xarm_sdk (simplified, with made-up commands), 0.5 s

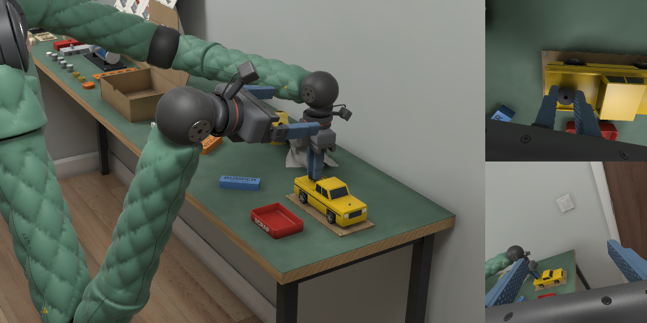R 537 -465 441, 92 33 -20, 29 -93 -21, 110. L 793 -10 77, -2 0 -100, 3 -100 -1, 22. Base. Camera 71 -1605 935, 29 85 -43, 95 -32 0
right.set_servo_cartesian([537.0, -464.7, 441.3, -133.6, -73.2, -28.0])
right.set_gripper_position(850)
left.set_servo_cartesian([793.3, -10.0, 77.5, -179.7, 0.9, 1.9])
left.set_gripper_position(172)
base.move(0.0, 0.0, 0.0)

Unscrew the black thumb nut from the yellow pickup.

right.set_servo_cartesian([536.7, -464.6, 441.5, -133.9, -73.2, -27.8])
left.set_servo_cartesian([793.3, -9.5, 77.8, -179.6, 1.0, 1.9])
left.set_gripper_position(89)
base.move(0.1, -0.1, 0.0)
